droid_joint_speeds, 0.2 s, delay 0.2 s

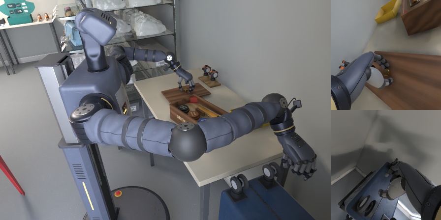R joints 98 30 -100 67 -118 88 -89, 700 -280 147, 0 0 -100, 60 -80 0, 30, tips 15 16 124, 15 78 126, 6 44 74, -10 40 66, -22 39 60. L joints 107 109 -117 108 98 -48 -28, 383 504 31, 0 0 -100, -93 37 0, 36, tips 15 -21 124, 24 -72 125, 6 -73 125, -10 -40 66, -22 -39 60. Torso joints 631. Base. Camera 352 -819 727, -7 84 -53, 100 4 -6

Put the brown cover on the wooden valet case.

[0.00, 0.00, 0.00, 0.00, 0.00, 0.00, 0.00, 0.68, 0.000, 0.000, 0.000, 0.000, 0.000, 0.000, 0.000, 0.000, 0.000, 0.000, 0.000, 0.000, 0.000, 0.000, 0.000, 0.00, 0.00, 0.00, 0.00, 0.00, 0.00, 0.00, 0.75, 0.000, -0.007, 0.000, 0.000, 0.011, 0.000, 0.000, 0.011, 0.000, 0.000, 0.000, 0.000, 0.000, 0.000, 0.000, 0.000, 0.000, 0.000, 0.00]
